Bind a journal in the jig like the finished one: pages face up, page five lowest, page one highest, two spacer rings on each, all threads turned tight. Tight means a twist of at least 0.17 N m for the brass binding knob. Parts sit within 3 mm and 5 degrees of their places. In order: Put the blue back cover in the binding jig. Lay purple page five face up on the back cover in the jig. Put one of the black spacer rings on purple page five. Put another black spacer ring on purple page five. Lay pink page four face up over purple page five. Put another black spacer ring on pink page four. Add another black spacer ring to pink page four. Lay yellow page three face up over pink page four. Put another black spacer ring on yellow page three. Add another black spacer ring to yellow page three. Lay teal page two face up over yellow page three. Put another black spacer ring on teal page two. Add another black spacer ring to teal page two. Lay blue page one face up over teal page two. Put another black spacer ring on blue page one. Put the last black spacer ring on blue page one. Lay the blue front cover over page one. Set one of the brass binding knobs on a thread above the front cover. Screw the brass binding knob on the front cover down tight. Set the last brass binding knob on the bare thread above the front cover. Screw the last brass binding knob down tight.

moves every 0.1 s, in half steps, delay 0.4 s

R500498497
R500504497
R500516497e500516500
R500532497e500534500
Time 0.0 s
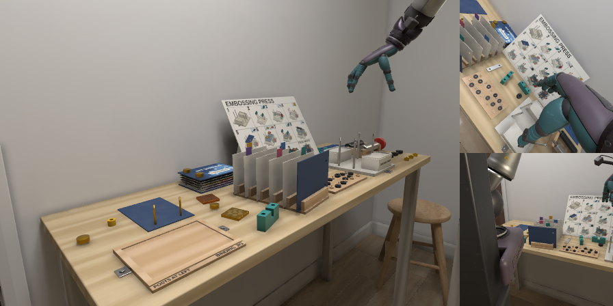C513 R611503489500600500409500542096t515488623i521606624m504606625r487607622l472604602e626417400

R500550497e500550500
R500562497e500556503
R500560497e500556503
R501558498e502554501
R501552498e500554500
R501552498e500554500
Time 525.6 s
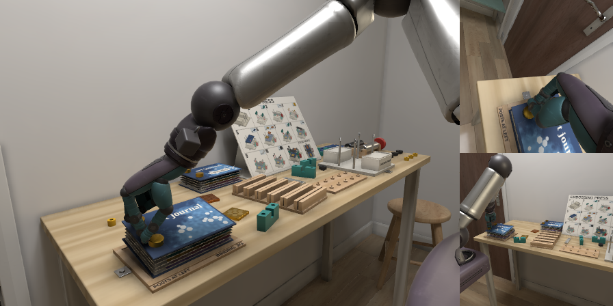C513 R464559361499600500400499503000t527549616i519553626m506547622r490544554l478543548e567462377

Rt502524487i499480490r500500499l501500500
Rt501522488m497485491l500500499
Rt502518490i491486492
Rt502515492
hold
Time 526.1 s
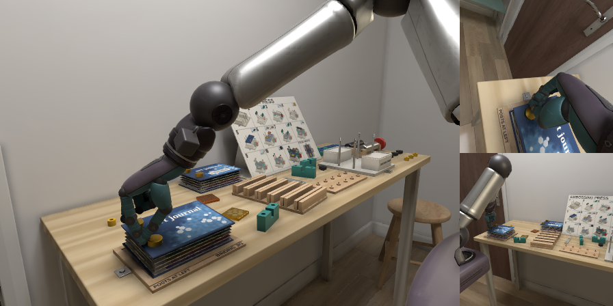C513 R464559360498600500400498502000t521550617i526554626m507549623r490543558l478541552e567462377

R506502502t502514491
R505504504t502514491
R503504505t502513492i493489495m499488493r500501499l500501499
R503504505t500507496i494491496m499491495r500501498l500501498
R501502504t500499500i496493498m499494498
R501502504t500492503i499495500m500498500r499501498l500501498
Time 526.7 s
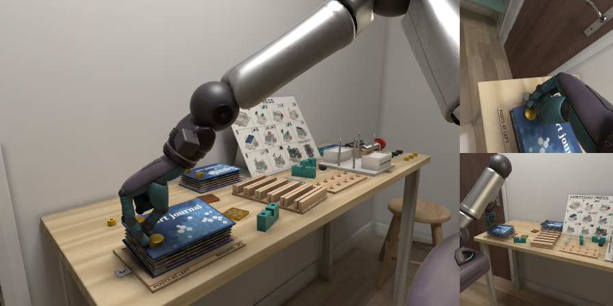C513 R463559360498600500400498502000t518558615i527548623m506549622r490543556l478541551e567462377

R501502504t499485506i500500501m501502502r499501498
R501502503t499484505i500501500m501503502r500500501l501500501
R500502500t498486505r500499503l501498503
R499500502t498487504r500498504l501498504
R497496503t498487504i500501500r500498504l501498504
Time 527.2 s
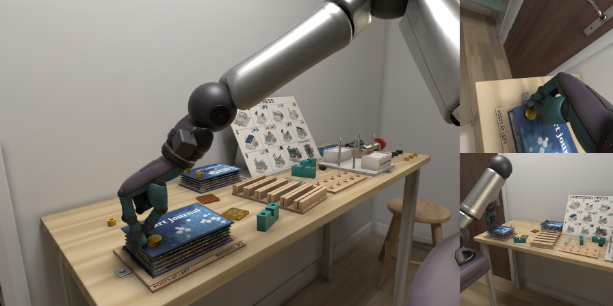C513 R463559361499600500400499503000t515555616i525552626m504549623r490544554l477543549e566462378

R497490503t497487504i501502500m500504502r500499503l501499503
R497482503
R497474503t496483505i502503501m500504504r500499507l500499506
R497470503
R497472503t496483504i502504501
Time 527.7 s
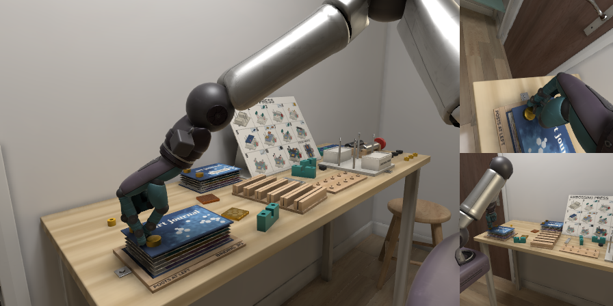C513 R462559362499600500400499502000t515551616i525551626m505547623r490542559l478540553e565463379

Rt496489502i500501500
Rt500496501i499500500m501501500
Rt501495501i499500500m501500499
Rt502506499i498495498m500494496r500500499l501500499
R503498499t504522492i496487495m499487492r500500497l501500497
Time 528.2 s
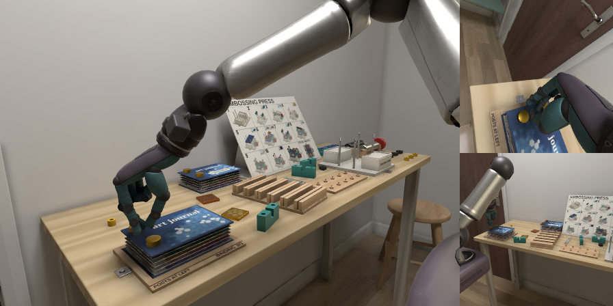C513 R461554363499600500400499502002t512534620i527553626m505551627r490540566l478539559e567464379

Rt506535484i495483491m498483488
Rt505528487i496490495m498487491r500500498
R499498502500492500500t503517492i499497497m498495495
R498498508500484500500t501496500i504514503m500512501r500500502l500500502
R493500515500472500500t500479503i503525503m500526504
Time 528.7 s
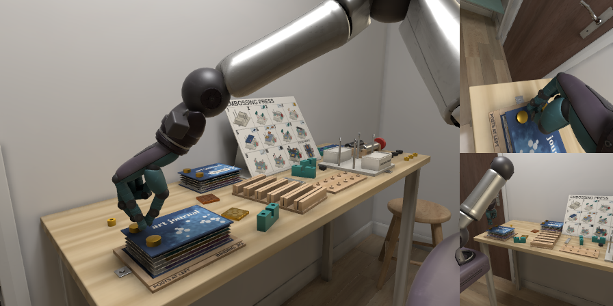C513 R461554363499600500400499502000t514539619i523543623m506545623r490540564l479539557e567464379

R492500520500462500500t500475505i502523503m501524504r500500502
R491500522500456500500i501516501m502516502r500500502l500500502e507602580
R491500522500452500500t500493502i499507500r500500501l500500501
R491500522500452500500i498503499
R491502522500452500500t500500501m500500499
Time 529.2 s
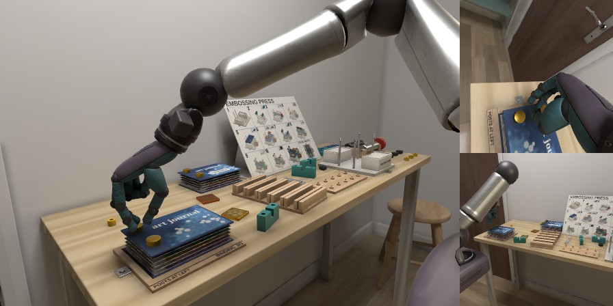C513 R460554364499600500400499492018t514531621i525563627m504564626r490540565l479539558e568468384

R491504522500452500500
R489506522500452500500t501501500
R489506522500452500500t501502501i500499499
R489508522500454500500t501501501
R493506517500460500500e466552508
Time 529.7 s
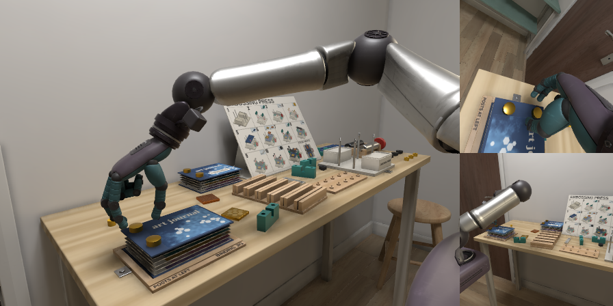C513 R457554369500600500409500459039t514519624i524574626m506573626r490540566l478539559e568488398

R496504513502470501500e471542506
R498502508502480501500e480526502
hold
hold
hold
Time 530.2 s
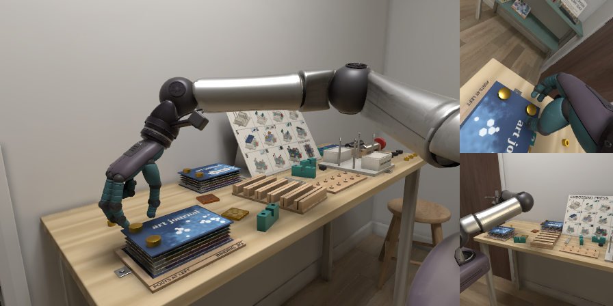C513 R455556373500600499427500432038t515520625i524573625m506573625r490540566l478539559e561503402

hold
R501500498500496500500
R500502500500490500500
R498508499500486500500
R498512499500486500500
R501516498500490500500
R502518501
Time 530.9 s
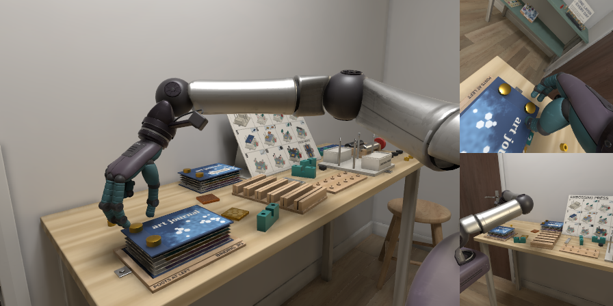C513 R455556374500600500432500427038t515520625i524573625m506573625r490540566l478539559e559506403

R503514499
hold
hold
hold
hold
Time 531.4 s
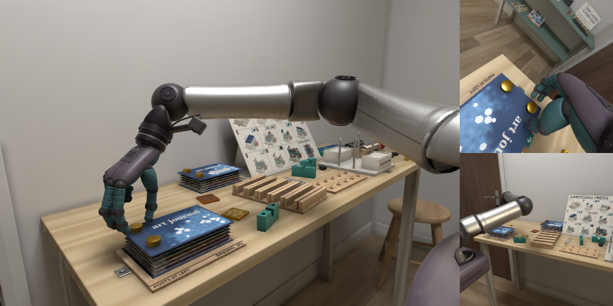C513 R454559374500600500438500422038t515520625i524573625m506573625r490540566l478539559e557509403

hold
R502498501t500505500i500495500m501495500
hold
R501500503t500505500i500495500m500495500
Rt500505500i500495500m500495500
Rt500505500i500495500m500495500
Rt500505500i500498500m500495500
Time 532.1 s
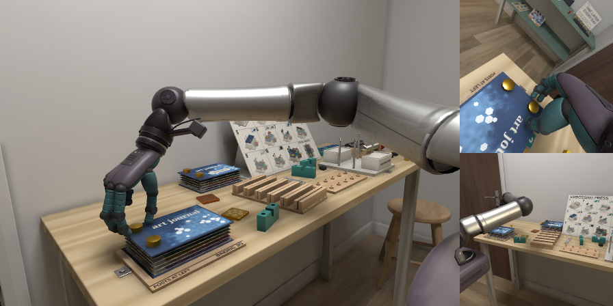C513 R454560374500600500438500422032t515523625i524570625m506571625r490540566l478539559e557509403

Rt500505500i499501500m500499500
Rt500501499i499498499m500499499
Rt500505498i499495499m500496498r500500499l500500499
Rt500506498i499494499m500495498r500500497l501500497
hold
